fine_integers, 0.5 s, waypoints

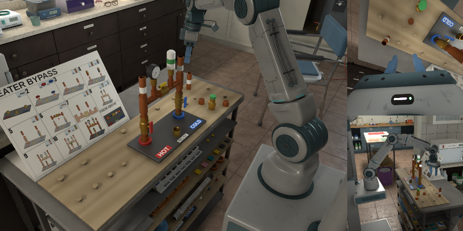R 565 -287 209, 10 6 -99, -42 91 1, 42. Base. Camera 55 705 696, 41 -71 -58, -86 -51 2
56504,-28662,20859,-6456,29594,530,4169,0,0,0

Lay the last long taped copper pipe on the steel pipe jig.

59225,-36883,10958,1450,29650,-36,4169,3,1,4
